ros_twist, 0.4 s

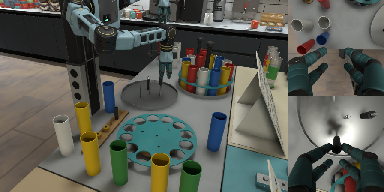R 491 -108 134, 0 0 -100, -43 90 0, 15, tips 19 -14 132, 19 17 131, -19 15 130, -19 -15 131. L 350 274 332, 0 0 -100, 0 -100 0, 34, tips 19 25 131, 19 -25 131, -19 -25 131, -19 25 131. Base. Camera 782 -1092 593, -33 80 -50, 92 39 0

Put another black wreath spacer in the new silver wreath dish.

right_twist: {linear: {x: -0.001, y: 0.000, z: -0.109}, angular: {x: 0.00, y: 0.00, z: 0.00}}
right_gripper: {position: 0.012}
right_thumb: {thumb_x: 0.000, thumb_y: -0.003, thumb_z: 0.000}
right_index: {index_x: 0.000, index_y: -0.004, index_z: -0.002}
right_middle: {middle_x: 0.000, middle_y: -0.003, middle_z: 0.000}
right_ring: {ring_x: 0.000, ring_y: 0.000, ring_z: 0.000}
left_twist: {linear: {x: 0.000, y: 0.000, z: 0.000}, angular: {x: 0.00, y: 0.00, z: 0.00}}
left_gripper: {position: 0.034}
left_thumb: {thumb_x: 0.000, thumb_y: 0.000, thumb_z: 0.000}
left_index: {index_x: 0.000, index_y: 0.000, index_z: 0.000}
left_middle: {middle_x: 0.000, middle_y: 0.000, middle_z: 0.000}
left_ring: {ring_x: 0.000, ring_y: 0.000, ring_z: 0.000}
cmd_vel: {linear: {x: 0.000, y: 0.000}, angular: {z: 0.000}}
